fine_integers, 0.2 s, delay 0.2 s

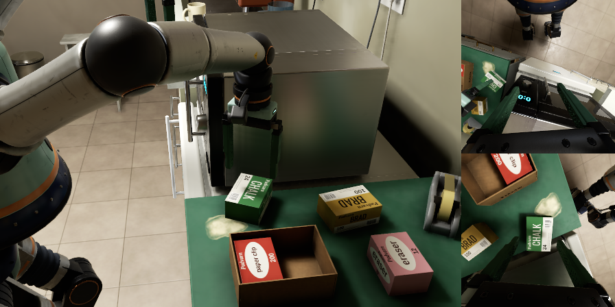R 462 -315 102, 0 -1 -100, -58 82 0, 80. L 407 -59 287, 0 0 -100, 0 100 0, 80. Camera 71 -886 572, 44 72 -54, 85 -52 -1
46201,-31472,10220,9517,-29913,77,8000,40655,-5889,28691,-3,31408,-5,8000

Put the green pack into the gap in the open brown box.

46508,-31120,7667,10537,-29677,106,8000,40659,-5909,28685,-4,31414,-4,8000
